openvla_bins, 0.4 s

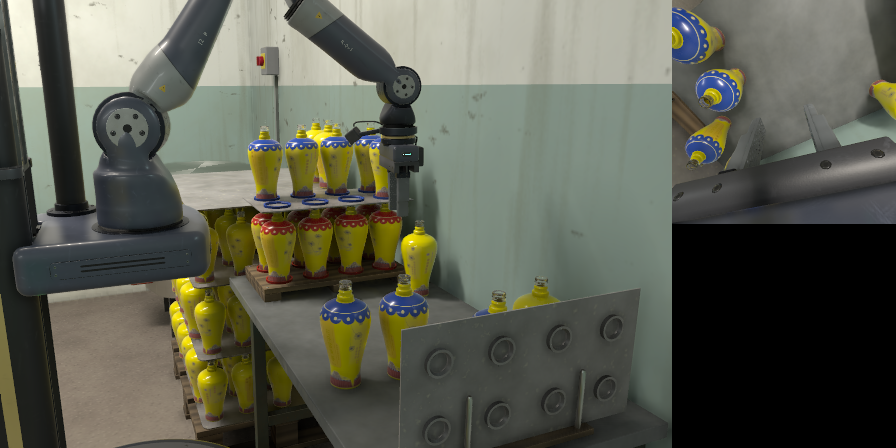R 119 -33 1107, 2 97 24, -17 -23 96, 47. Base. Camera 504, -1 -97 -23

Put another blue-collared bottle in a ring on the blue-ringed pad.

127 176 69 127 163 141 110 128 128 128
